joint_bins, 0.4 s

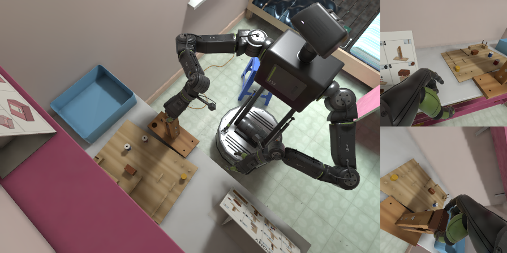R joints 88 49 -66 106 53 -100 37, 533 -280 298, 1 -34 -94, 100 3 0, 33, tips 14 13 124, 15 78 125, 7 45 62, -10 42 56, -22 42 51. L joints 63 45 -74 121 37 -60 97, 476 41 149, 5 -57 -82, -100 -8 0, 43, tips 15 -7 124, 15 -87 126, 6 -44 75, -10 -40 66, -22 -39 60. Torso joints 402. Base. Camera 804 60 1261, -27 -24 -93, -67 74 1

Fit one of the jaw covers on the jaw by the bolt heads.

127 127 127 127 126 130 128 48 128 128 128 128 128 128 128 128 128 128 128 128 128 128 128 128 128 128 128 128 128 128 114 128 128 128 128 128 128 128 128 128 128 128 128 128 128 128 128 128 128 128
